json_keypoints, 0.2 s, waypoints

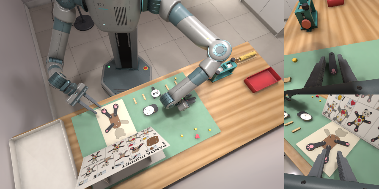R 606 -82 92, 36 67 -65, 88 -47 0, 31. L 493 493 30, -32 69 -65, 91 42 0, 37. Base. Camera 893 181 1005, -39 0 -92, -4 100 1
{"right": {"points": [562.9, -162.5, 169.2, 583.8, -69.8, 91.6, 628.8, -94.0, 91.6]}, "left": {"points": [531.5, 410.3, 107.2, 518.2, 505.2, 29.6, 466.9, 481.3, 29.8]}, "base": [0.0, 0.0, 0.000]}

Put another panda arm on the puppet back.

{"right": {"points": [562.8, -162.8, 169.0, 584.1, -70.3, 91.3, 628.9, -94.7, 91.4]}, "left": {"points": [532.7, 411.0, 107.3, 501.6, 497.7, 29.8, 483.6, 488.9, 29.8]}, "base": [0.3, 0.5, 0.000]}
